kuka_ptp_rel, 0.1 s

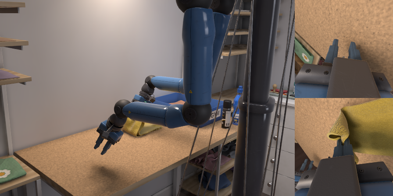R joints 18 7 80 32 -82 4, 514 -236 82, 26 46 -85, -36 -77 -53, 5. L joints -11 -11 98 -6 -58 -78, 472 161 72, 50 0 -86, -86 1 -50, 29. Torso joints 776. Base. Camera -193 1171 615, 39 -88 -26, -91 -41 1

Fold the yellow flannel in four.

R: PTP_REL {A1 2.23, A2 0.24, A3 -1.10, A4 1.95, A5 -0.79, A6 -1.86}
R: GRIP(4.7)
